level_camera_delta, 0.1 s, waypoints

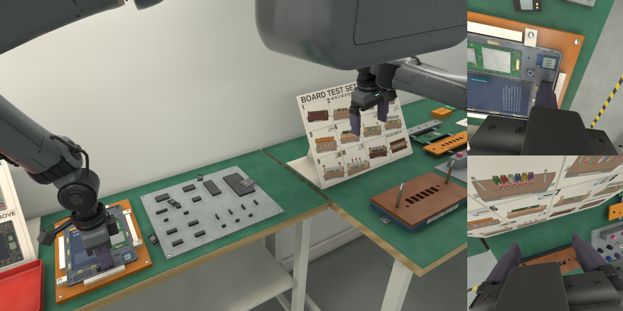R 393 413 881, 18 98 10, 89 -20 42, 94. L -332 562 515, 0 100 0, 46 0 -89, 0. Base. Camera 587, -3 49 87, 100 6 0

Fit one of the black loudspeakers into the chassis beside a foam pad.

R500499500500501500500 L516482534500500501540 B501500500
